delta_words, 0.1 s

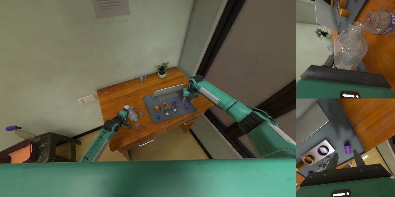R 312 699 522, 0 100 -4, 100 0 -7, 49. L -129 704 432, 44 44 79, -28 90 -34, 60. Base. Head -1 52. Camera 776, 0 79 62, 100 0 0

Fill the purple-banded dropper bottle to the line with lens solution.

R right 0 L left 1 down 2 tipaway 1 tipleft 1 close 5 B500500500
